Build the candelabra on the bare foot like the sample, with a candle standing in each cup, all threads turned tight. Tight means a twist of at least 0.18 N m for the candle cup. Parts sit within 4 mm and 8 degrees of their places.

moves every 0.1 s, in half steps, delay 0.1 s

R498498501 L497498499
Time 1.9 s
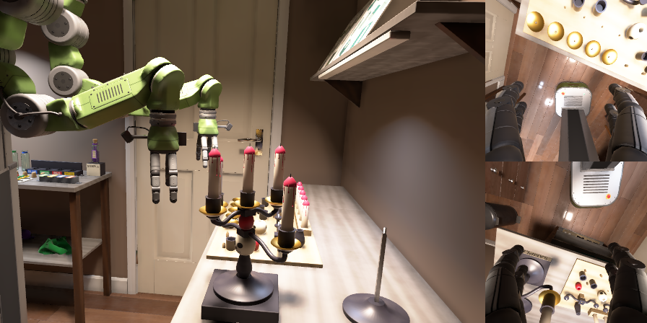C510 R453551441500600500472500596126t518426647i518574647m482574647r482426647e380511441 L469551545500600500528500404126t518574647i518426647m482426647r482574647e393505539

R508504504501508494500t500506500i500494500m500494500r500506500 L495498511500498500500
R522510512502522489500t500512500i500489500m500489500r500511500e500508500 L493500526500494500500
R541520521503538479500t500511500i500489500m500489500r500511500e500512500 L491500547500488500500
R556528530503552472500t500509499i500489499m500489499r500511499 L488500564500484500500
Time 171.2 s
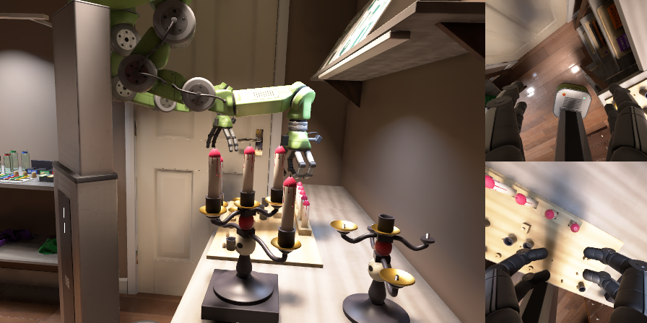C510 R541556512500600499540499409048t519468632i518532631m482532631r482468631e465495497 L476551642500600500577500436126t518574647i518426647m482426647r482574647e416500595

R445516619503498501500
R440518615
R436524608
R429532603
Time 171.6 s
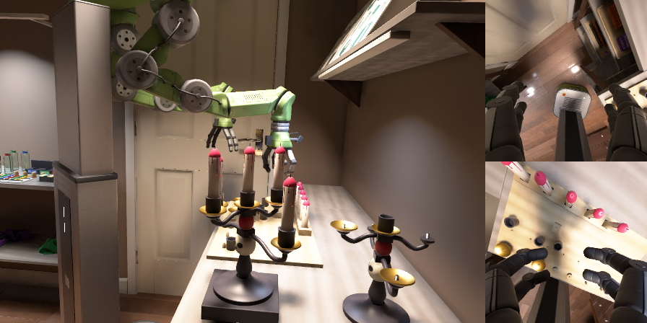C510 R530560536500600499541499409048t519468632i518532631m482532631r482468631e461496500 L476551642500600500577500436126t518574647i518426647m482426647r482574647e416500595

R419546588503498501500
R412560569
R406574536
R407582505
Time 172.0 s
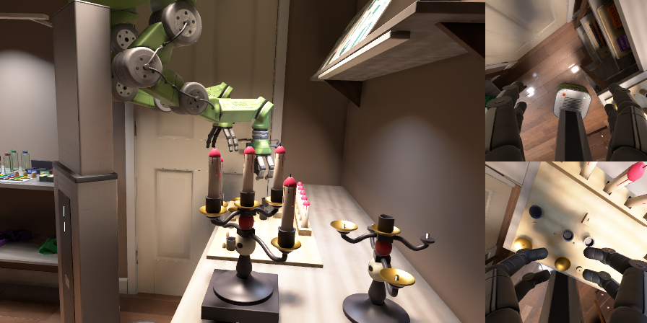C510 R513570553501600499542499409048t519468632i518532631m482532631r482468631e457498502 L476551642500600500577500436126t518574647i518426647m482426647r482574647e416500595

R421576479
R438564465
R457548464
R471534471
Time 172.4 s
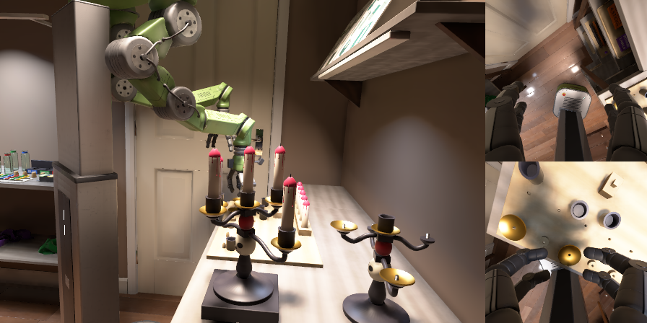C510 R499584549500600500542500409048t519468632i518532631m482532631r482468631e449502495 L476551642500600500577500436126t518574647i518426647m482426647r482574647e416500595

R484518484
hold
R497500499
hold
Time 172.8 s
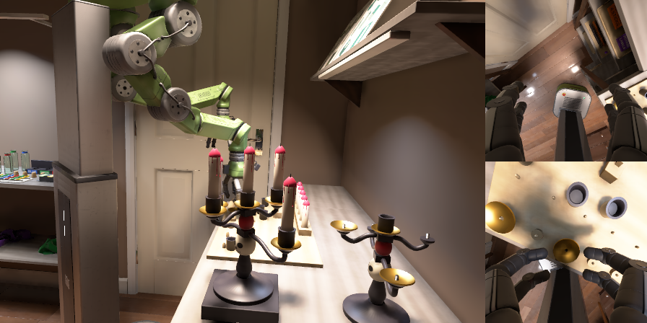C510 R496588546500600500542500409048t519468632i518532631m482532631r482468631e446503491 L476551642500600500577500436126t518574647i518426647m482426647r482574647e416500595

hold
hold
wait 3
R499522498e507498507 Le500490500
R501546497t500502499i500498499m500497500r500503499
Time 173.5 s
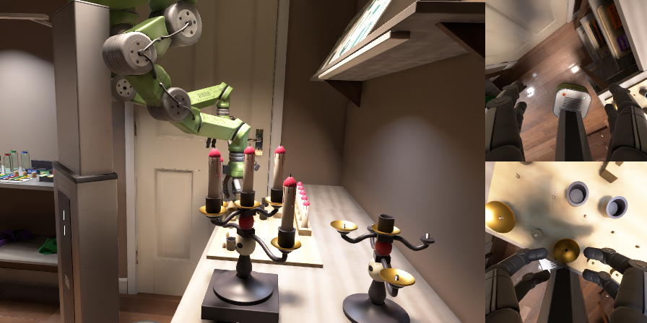C510 R496588546500600500542500409048t519468632i518532631m482532631r482468631e446503491 L476551642500600500577500436126t518574647i518426647m482426647r482574647e416500595

R501554497t500505499i500495499m500495500r500505499
R499546498t500504499
R499526498t500504500i500495500m500495500r500505500
Ri500498500m500499500r500502500
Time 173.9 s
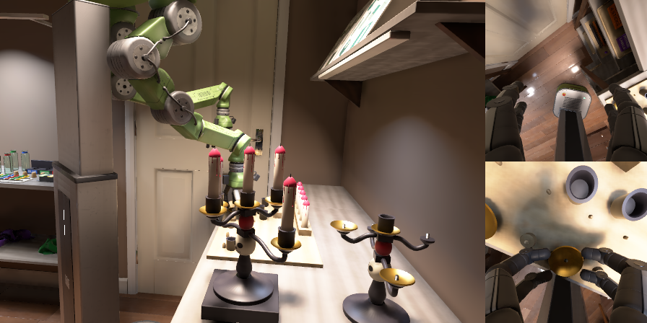C510 R496598546500600500542500409040t519472631i518528630m482528631r482472630e448505493 L476551642500600500577500436126t518574647i518426647m482426647r482574647e416499595

Rt500503499i500497499m500497498r500503499
Rt500502499
Rm500497499r500503499
hold
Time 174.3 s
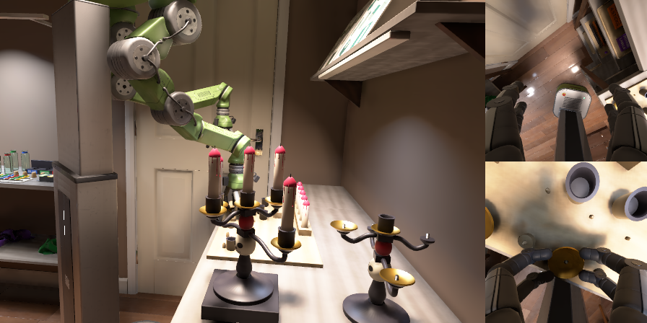C510 R496598546500600500542500409036t519474630i518526630m482526630r482474630e448505493 L476551642500600500577500436126t518574647i518426647m482426647r482574647e416499594

hold
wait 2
R504484507
R514466517
R534454540t500502500i500498500m500497500
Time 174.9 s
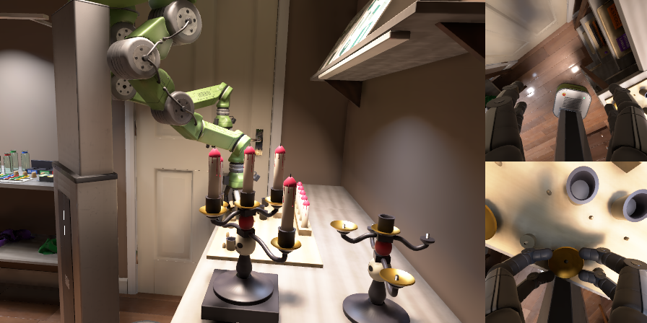C510 R496598546500600500542500409035t519474630i518525630m482525630r482475630e448505494 L476551642500600500577500436126t518574647i518426647m482426647r482574647e416499595

R551450557r500502500
R566446559
R574444542
R580446501500502500500m500498499r500502499
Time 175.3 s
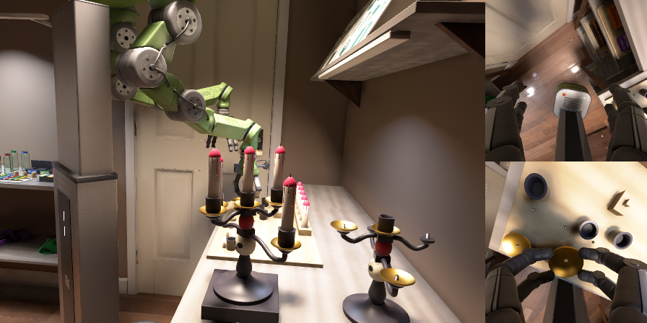C510 R508587557500600500542500409033t519475630i518525630m482524631r482475630e455503502 L476551642500600500577500436126t518574647i518426647m482426647r482574647e416499595

R584448460
R581454424500500500500
R575460404
R564468394500498500500
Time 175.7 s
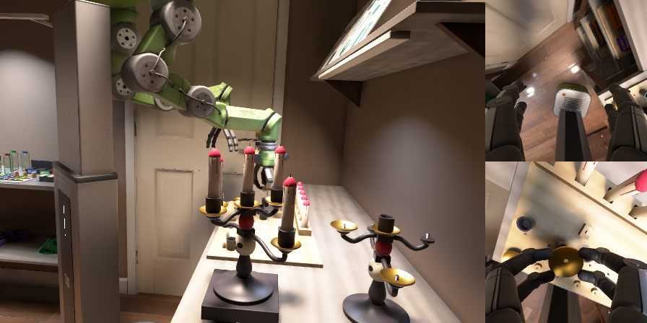C510 R525577548500600500542501409033t519475630i518525630m482525630r482475630e462500505 L476551642500600500577500436126t518574647i518426647m482426647r482574647e416499594

R558470389t500502499i500498499m500497499r500503499
R550474384497498499500i500497499
R543474382497496499500m500496498
R535476377
